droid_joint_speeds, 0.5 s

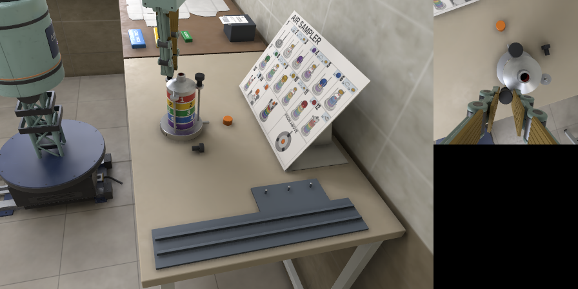R joints 48 36 107 0 36 159, 524 -545 187, 0 0 -100, -44 -90 0, 25. Torso joints 151. Base. Camera 430 -1359 632, 22 72 -66, 97 -23 7

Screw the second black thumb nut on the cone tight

[0.00, 0.00, 0.00, 0.00, 0.00, 0.27, 0.80, 0.000, 0.000, 0.000, 0.000]
